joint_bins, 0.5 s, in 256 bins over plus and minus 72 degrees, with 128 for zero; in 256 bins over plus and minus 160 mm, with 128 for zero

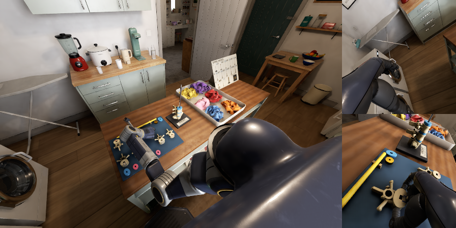R joints -36 33 38 65 -58 -83 105, 557 -226 864, 29 -2 -96, -9 -100 0, 25, tips 16 19 107, 16 75 107, 6 44 68, -10 40 61, -21 40 55. L joints 66 91 -49 93 77 -97 22, 494 348 1273, 0 0 -100, -100 0 0, 96, tips 15 12 123, 21 -106 124, 4 -106 125, -13 -107 122, -28 -104 102. Torso joints 671. Base. Head -40 45. Camera 94 -52 1536, 54 -46 -70, -64 -76 0

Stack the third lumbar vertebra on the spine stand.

128 132 129 144 127 119 111 27 128 128 128 128 128 129 128 129 125 128 129 127 128 129 126 128 128 128 128 128 128 128 255 128 128 128 128 128 128 128 128 128 128 128 128 128 128 128 129 128 128 128 128 128
